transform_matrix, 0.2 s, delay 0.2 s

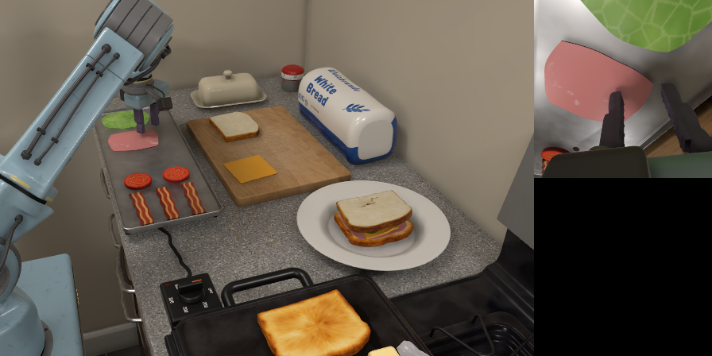R 375 490 41, -1 0 -100, 78 62 -1, 37. Base. Camera 226 -695 626, 30 80 -52, 94 -35 1
matrix: -0.620 0.784 -0.015 0.375 0.784 0.620 -0.001 0.490 0.009 -0.012 -1.000 0.041; gripper: 0.037
base: 0.000 0.000 0.000

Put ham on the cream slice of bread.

matrix: -0.615 0.788 -0.015 0.375 0.788 0.615 -0.001 0.489 0.009 -0.012 -1.000 0.031
